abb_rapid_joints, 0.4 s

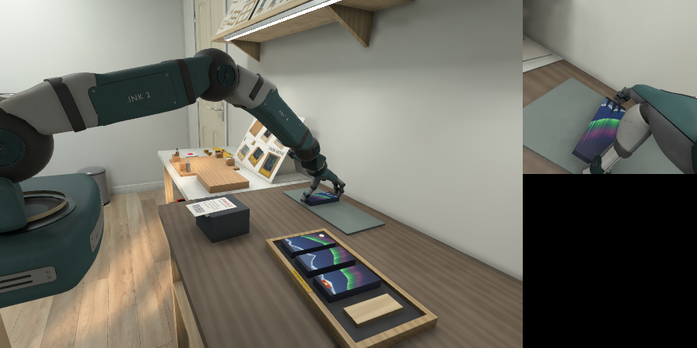R joints -15 68 59 13 21, 794 223 23, 4 23 -97, 100 -3 3, 96, tips 15 -25 115, 21 119 116, 5 119 117. Torso joints 641. Base. Camera 206 -468 381, 44 85 -30, 89 -45 3
MoveAbsJ [-14.9,67.5,59.2,12.6,21.0], vmax, fine, tool0;
g_MoveTo 96.0;
Set_thumb [15.5,-25.0,115.4];
Set_index [21.1,118.9,116.2];
Set_middle [4.5,119.3,117.2];
Set_torso [641.5];
Set_base [0.0,0.0,0.0];

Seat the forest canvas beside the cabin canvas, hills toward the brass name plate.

MoveAbsJ [-14.9,67.9,59.0,12.4,21.0], vmax, fine, tool0;
Set_thumb [15.5,-21.0,118.4];
Set_index [21.1,113.9,120.2];
Set_middle [4.5,114.3,121.2];
Set_base [-0.2,0.0,0.0];
